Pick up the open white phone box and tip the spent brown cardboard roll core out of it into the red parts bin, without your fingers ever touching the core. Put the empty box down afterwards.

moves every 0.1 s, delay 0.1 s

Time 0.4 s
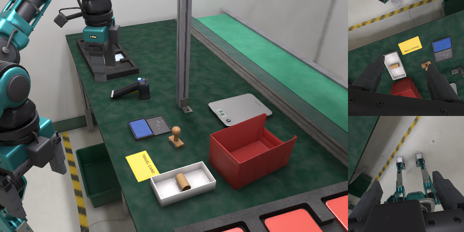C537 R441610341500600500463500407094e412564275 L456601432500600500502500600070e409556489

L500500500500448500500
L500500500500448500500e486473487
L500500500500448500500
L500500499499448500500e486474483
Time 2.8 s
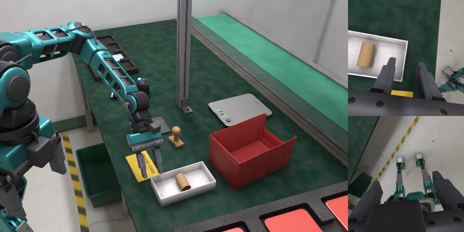C537 R441610341500600500463500407094e412564275 L484676413522582447408500461038e423601488

L503509497
L505517495500499500500
L505522493
L504523493500499499462
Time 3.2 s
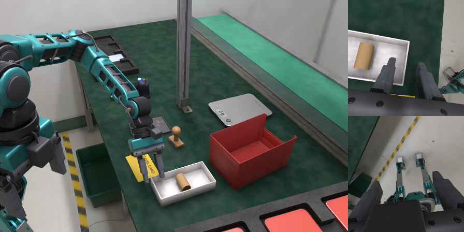C537 R441610341500600500463500407094e412564275 L486682411522582447408500461038e423607486

L503517495
L502510497501500500500
hold
L500501500500500500500
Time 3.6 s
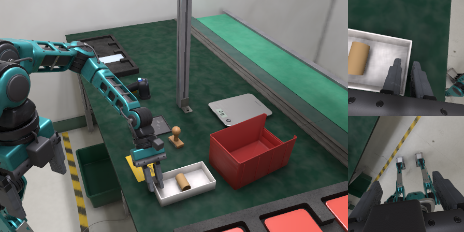C537 R441610341500600500463500407094e412564275 L487688409523582448408500460015e423616483

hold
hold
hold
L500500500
